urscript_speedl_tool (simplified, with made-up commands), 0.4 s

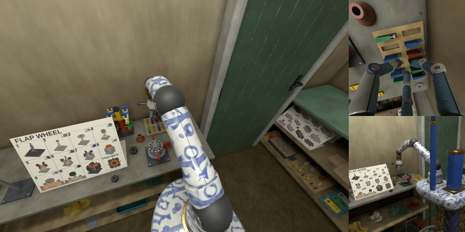R -123 629 630, -2 99 12, 40 -10 91, 26, tips 0 -21 147, 18 11 146, -18 10 147. Base. Camera 748, 0 72 70, 100 0 0

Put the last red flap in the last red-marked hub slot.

speedl(in_tool([0.021, 0.051, 0.068, -0.06, 0.22, 1.60]), a=5)
rq_move(208)
set_thumb([0.000, 0.000, 0.000])
set_index([0.000, 0.000, 0.000])
set_middle([0.000, 0.000, 0.000])
set_base([0.000, 0.000, 0.000])
